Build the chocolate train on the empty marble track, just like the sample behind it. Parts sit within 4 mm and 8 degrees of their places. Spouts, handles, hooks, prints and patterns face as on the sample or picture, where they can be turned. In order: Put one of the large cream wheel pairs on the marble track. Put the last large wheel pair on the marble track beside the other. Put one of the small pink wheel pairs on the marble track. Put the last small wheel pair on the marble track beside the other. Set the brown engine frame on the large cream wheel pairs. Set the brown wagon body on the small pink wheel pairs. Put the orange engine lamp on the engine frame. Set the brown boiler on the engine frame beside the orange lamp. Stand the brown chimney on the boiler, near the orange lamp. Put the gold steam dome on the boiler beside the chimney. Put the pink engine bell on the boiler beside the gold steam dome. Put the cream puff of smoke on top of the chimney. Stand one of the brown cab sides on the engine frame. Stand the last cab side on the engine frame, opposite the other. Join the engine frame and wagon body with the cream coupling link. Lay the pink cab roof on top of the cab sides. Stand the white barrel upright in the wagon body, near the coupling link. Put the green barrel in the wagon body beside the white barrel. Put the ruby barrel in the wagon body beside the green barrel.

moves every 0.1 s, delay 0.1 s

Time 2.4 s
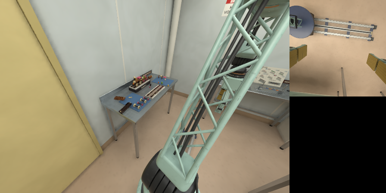C535 R639618391500600500558500582176e573459327

hold
B500499501
B500495503
B500491506
B500486509
B500481511
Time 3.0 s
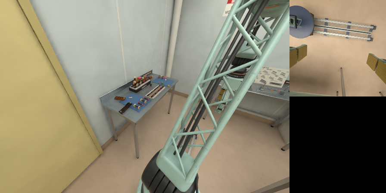C535 R639618391500600500558500582176e573459327

B500476514
B500472517
B499467520
B498463522
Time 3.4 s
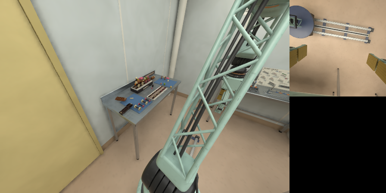C535 R639618391500600500558500582176e573459327

B498459524
B497455527
B495451529
B494447531
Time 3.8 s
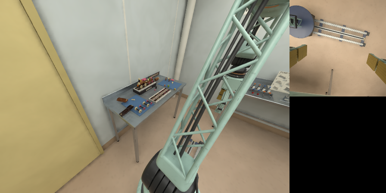C535 R639618391500600500558500582176e573459327

B492444532
B490442534
B489439536
B486436538
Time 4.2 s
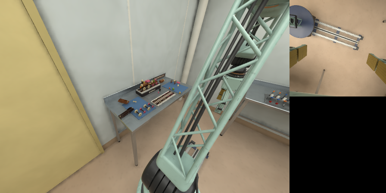C535 R639618391500600500558500582176e572459328

B483434539
B481433539
B479432540
B477431541
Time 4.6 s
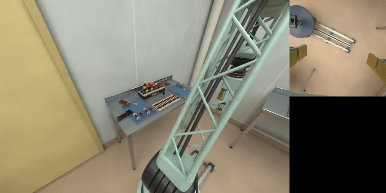C535 R639618391500600500558500582176e573459327

B474431541
B471433541
B469434541
B468435541
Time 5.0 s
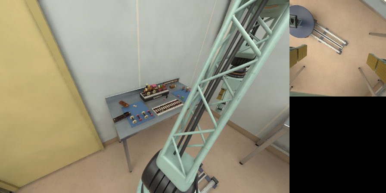C535 R639618391500600499558500582176e573460328

B467436540
B465439540
B463442539
B463445538
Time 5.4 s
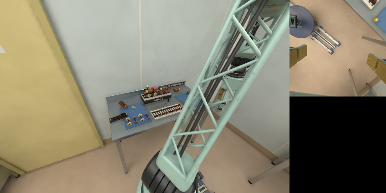C535 R639618391500600499558500582176e573460327

B463448537
B464451536
B464455534
B464459532
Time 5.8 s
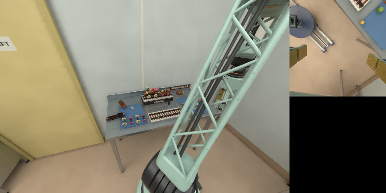C535 R639618391500600500558500582176e573460328

B466462530
B468465528
B471469526
B473473523
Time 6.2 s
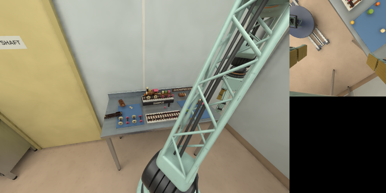C535 R639618391500600499558500582176e573460327

B475477521
B477480519
B480483516
B484486513
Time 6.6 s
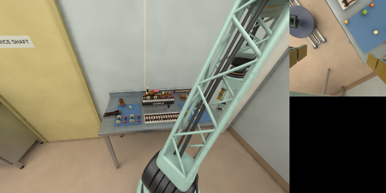C535 R639618391500600500558500582176e573460327

B487489510
B491492508
B494495505
hold
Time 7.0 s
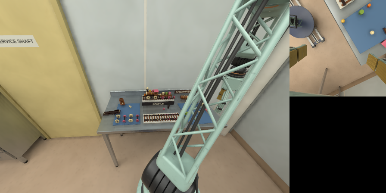C535 R639618391500600500558500582176e573460328

hold
hold
hold
hold
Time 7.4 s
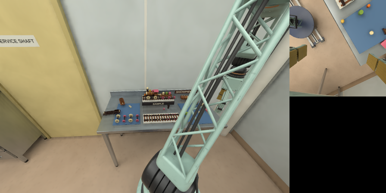C535 R639618391500600500558500582176e573460327

R493502502500499500460
R485504503500498500460
R473506505500497500460
R463508507500496500460
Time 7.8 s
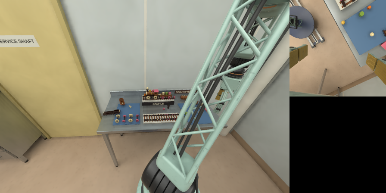C535 R636619392500600500557500582167e571459328

R454510510500495500460
R450510510500495500460
R449511510500495501468
R448512510500494502500
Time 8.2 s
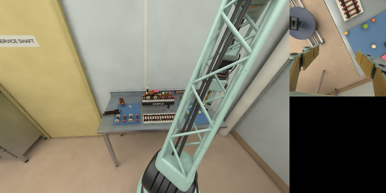C535 R617624395501600500551500586110e563457329

R448512511500494502500
R448511511501494502500
R448511510501494502500
R448512510501495502500
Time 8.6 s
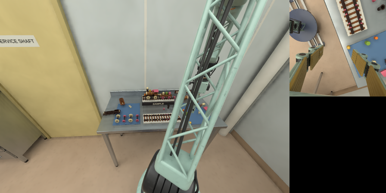C535 R594629400502600499543500590093e553456333

R448512511501495503500
R449512511500494503500
R449512511500494502500
R448513511500494502500
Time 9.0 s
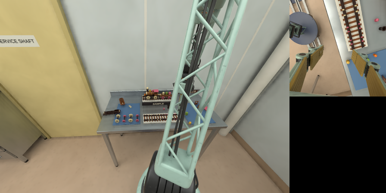C535 R571634405502600500535500594093e544456338

R448512510501494503500
R449512511501495503500
R448512511501495503500
R448512511501494503500
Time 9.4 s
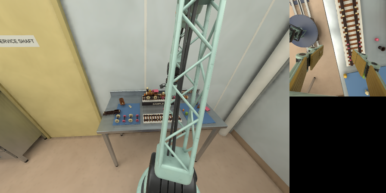C535 R548639409503600499527500596093e534458344

R448512510500494503500
R448512511500494503500
R448512512501494503500
R448512511501494503500
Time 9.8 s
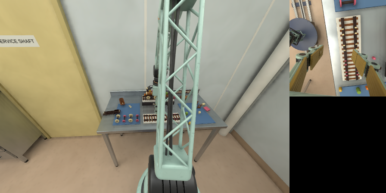C535 R526645414502600499518500598093e522460351

R448512511500494502500
R448512511500495502500
R448512511501495503500
R448512510501494503500
